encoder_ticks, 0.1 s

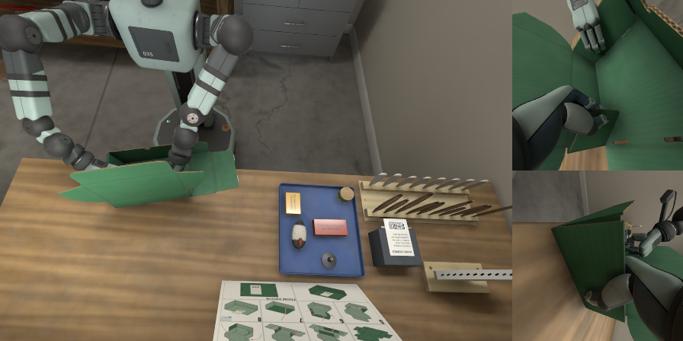R joints 122 6 6 83 -38 -18 -100, 595 -63 848, 52 13 -85, -25 97 -1, 20, tips 13 25 104, 18 58 105, 4 57 105, -11 55 102. L joints 134 19 25 104 12 -3 -56, 558 130 862, 10 16 -98, -71 70 4, 0, tips 15 -33 103, 18 -43 106, 4 -40 104, -10 -38 101. Torso joints 629. Base. Camera 857 367 1687, -41 3 -91, -9 99 7
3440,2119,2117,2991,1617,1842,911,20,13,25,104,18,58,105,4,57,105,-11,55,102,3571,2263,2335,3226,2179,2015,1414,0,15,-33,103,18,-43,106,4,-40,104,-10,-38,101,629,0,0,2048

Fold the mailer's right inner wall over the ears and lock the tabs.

3431,2132,2122,2977,1601,1823,910,3,16,50,94,17,41,100,4,48,102,-10,51,101,3570,2262,2334,3226,2180,2016,1414,0,18,-69,80,14,-16,90,4,-30,98,-9,-36,100,629,0,0,2048
